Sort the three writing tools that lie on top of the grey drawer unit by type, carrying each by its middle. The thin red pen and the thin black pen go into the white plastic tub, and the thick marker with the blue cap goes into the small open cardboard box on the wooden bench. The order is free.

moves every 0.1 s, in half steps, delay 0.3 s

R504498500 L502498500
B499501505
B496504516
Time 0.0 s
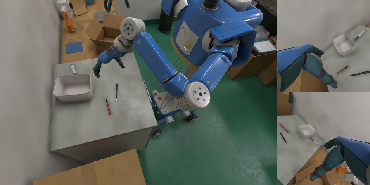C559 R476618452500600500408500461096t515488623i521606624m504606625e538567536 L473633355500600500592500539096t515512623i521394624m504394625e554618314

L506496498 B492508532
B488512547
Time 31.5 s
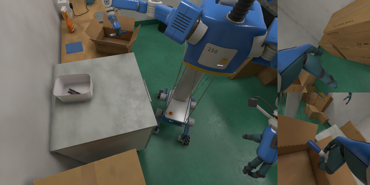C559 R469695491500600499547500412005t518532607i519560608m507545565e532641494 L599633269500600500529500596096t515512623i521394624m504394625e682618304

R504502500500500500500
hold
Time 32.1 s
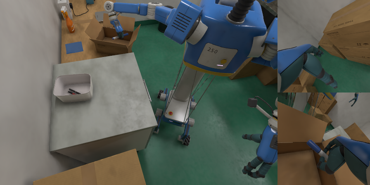C559 R469699491500600500549500413005t518532607i519560608m507545565e532643494 L598633269500600500529500596096t515512623i521394624m504394625e682618304

R500552500
R500578502
R500594502
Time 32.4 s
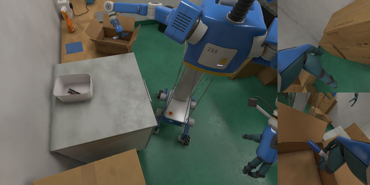C559 R469700491500600500549500413005t518532607i519560608m507545565e531644493 L598633269500600500529500596096t515512623i521394624m504394625e682618304

R500598500
R502590500
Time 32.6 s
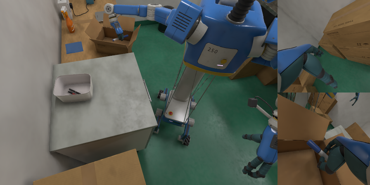C559 R469707491500600500548500413005t518532607i519560608m507545565e530648491 L599633268500600500529500596096t515512623i521394624m504394625e682618304

R502576500
R502554502
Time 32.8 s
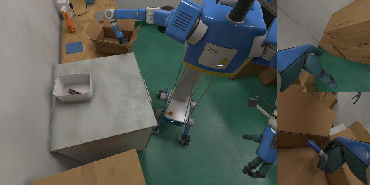C559 R469720491500600500548500413005t518532607i519560608m507545565e527652488 L598633269500600500529500596096t515512623i521394624m504394625e682618304

R502536502
R502520502
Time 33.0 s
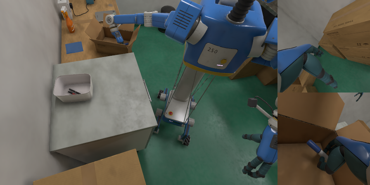C559 R469727491500600500548500413005t518532607i519560608m507545565e524655484 L598633269500600500529500596096t515512623i521394624m504394625e682618304

R504506500
hold
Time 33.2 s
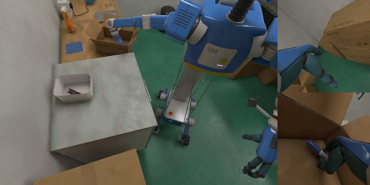C559 R469733491500600500548500413005t518532607i519560608m507545565e522657482 L598633268500600500529500596096t515512623i521394624m504394625e682618304

hold
hold
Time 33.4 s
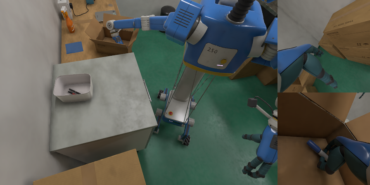C559 R469735491500600500549500413005t518532607i519560608m507545565e522657481 L598633268500600500529500596096t515512623i521394624m504394625e682618304

R500496502t500501499i500498500
R500494502t501500500i500499500
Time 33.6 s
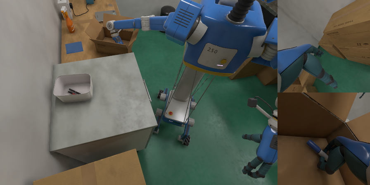C559 R469735491500600500549500413005t518532607i519560608m507545565e522657482 L598633268500600500529500596096t515512623i521394624m504394625e682618304

R502490500t500498501i500502500
R504486500t500495501i500504499
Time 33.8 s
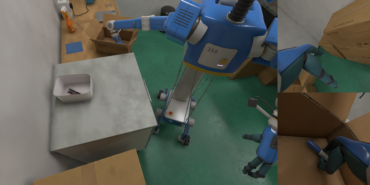C559 R469735491500600500548500413005t518532607i519560608m507545565e522657481 L599633268500600500529500596096t515512623i521394624m504394625e682618304

R502482502t498489499i499511499m500499502
R502476502t497486500i498517499m500499505
